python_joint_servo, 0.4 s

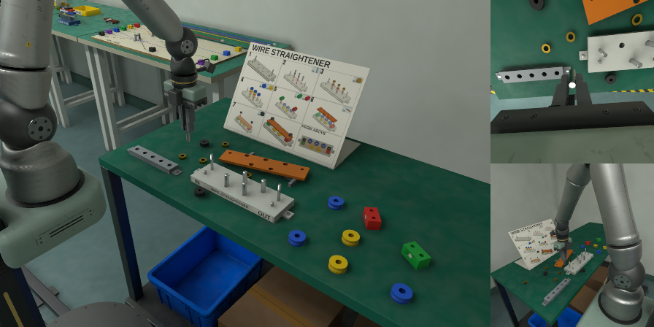R joints -4 13 -20 129 8 38 -22, 399 -91 141, 0 0 -100, 1 -100 0, 11. Torso joints 482. Base. Camera -240 -802 627, 66 53 -54, 63 -78 1
arm.servo_j([-0.068, 0.233, -0.348, 2.260, 0.133, 0.669, -0.388])
arm.gripper.move(0.011)
torso.move(0.482)
base.move(0.000, 0.000, 0.000)

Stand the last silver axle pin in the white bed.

arm.servo_j([0.137, 0.367, -0.360, 2.115, 0.199, 0.691, -0.641])
arm.gripper.move(0.000)
